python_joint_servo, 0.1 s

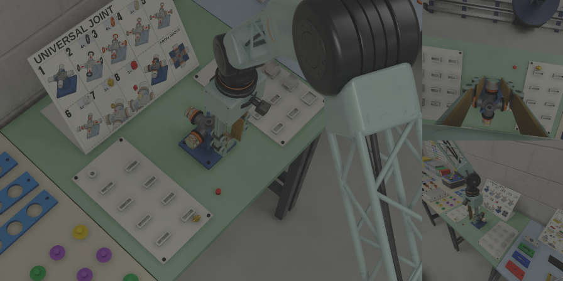R joints 27 46 100 0 34 -27, 742 -360 106, 0 0 -100, 0 100 0, 49. Torso joints 166. Base. Camera 293 255 1359, 33 -40 -86, -74 -68 3
arm.servo_j([0.468, 0.807, 1.748, 0.001, 0.588, -0.470])
arm.gripper.move(0.049)
torso.move(0.166)
base.move(0.000, 0.000, 0.000)

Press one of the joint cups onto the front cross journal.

arm.gripper.move(0.050)
